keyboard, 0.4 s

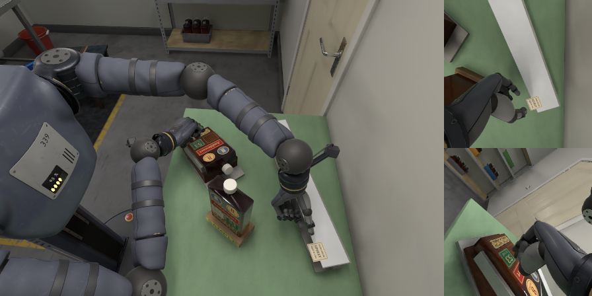R -101 612 503, 47 84 27, 29 -44 85, 0, tips 21 44 80, 17 47 124, 6 44 75, -10 40 66, -22 39 60. L 195 604 199, 34 59 -73, 23 -80 -55, 18, tips 15 -24 125, 15 -70 125, 7 -43 74, -10 -40 66, -21 -39 59. Camera 726, -2 80 60, 100 3 0

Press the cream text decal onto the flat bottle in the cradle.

R> index 0 1 0 L> d8 f10 s12 q2 j1
